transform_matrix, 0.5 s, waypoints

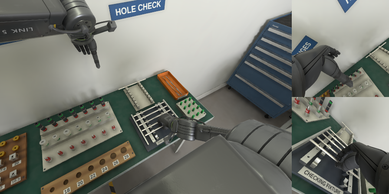R 336 -250 867, 10 1 -100, 100 2 10, 4, tips 13 31 104, 21 48 106, 5 48 105, -8 35 52, -18 34 48. L 562 -65 1197, 0 0 -100, -100 0 0, 81, tips 13 10 103, 18 -89 104, 3 -90 105, -11 -90 102, -24 -88 86. Base. Head -29 52. Camera 119 -38 1477, 54 -30 -79, -48 -88 0
right matrix: -0.017 0.995 0.097 0.336 1.000 0.016 0.009 -0.250 0.008 0.097 -0.995 0.867; gripper: 0.004; thumb: 0.013 0.031 0.104; index: 0.021 0.048 0.106; middle: 0.005 0.048 0.105; ring: -0.008 0.035 0.052; little: -0.018 0.034 0.048
left matrix: 0.000 -1.000 -0.002 0.562 -1.000 0.000 0.002 -0.065 -0.002 0.002 -1.000 1.197; gripper: 0.081; thumb: 0.013 0.010 0.103; index: 0.018 -0.089 0.104; middle: 0.003 -0.090 0.105; ring: -0.011 -0.090 0.102; little: -0.024 -0.088 0.086
base: 0.000 0.000 0.000
head: -0.499 0.901

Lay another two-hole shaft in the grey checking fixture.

right matrix: -0.018 0.994 0.106 0.336 1.000 0.016 0.015 -0.250 0.013 0.106 -0.994 0.857; gripper: 0.000; thumb: 0.014 0.035 0.103; index: 0.020 0.046 0.105; middle: 0.005 0.047 0.104
left matrix: 0.000 -1.000 -0.003 0.562 -1.000 0.000 0.002 -0.065 -0.002 0.003 -1.000 1.198
